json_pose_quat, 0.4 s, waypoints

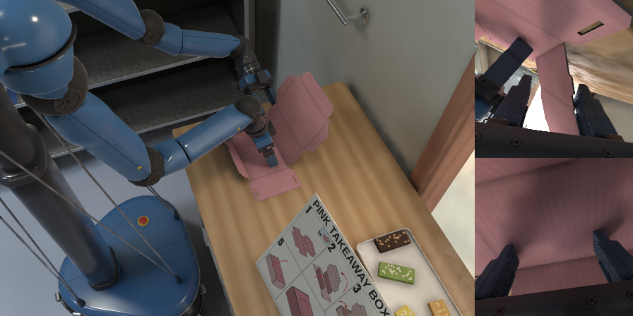R 534 -96 17, 26 -1 -96, 2 100 0, 94. L 589 18 56, 9 -89 -44, 94 22 -26, 55. Base. Camera 187 -842 1178, 18 53 -83, 93 -36 -3
{"right": {"position": [0.534, -0.096, 0.017], "rotation": [0.134, 0.012, 0.991, -0.002], "gripper": 0.094}, "left": {"position": [0.589, 0.018, 0.056], "rotation": [0.337, 0.470, 0.706, -0.409], "gripper": 0.055}, "base": [0.000, 0.000, 0.000]}

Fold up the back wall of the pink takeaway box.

{"right": {"position": [0.532, -0.096, 0.010], "rotation": [0.130, 0.013, 0.991, 0.000]}, "left": {"position": [0.576, 0.020, 0.058], "rotation": [0.358, 0.582, 0.627, -0.375]}, "base": [0.000, 0.000, 0.001]}
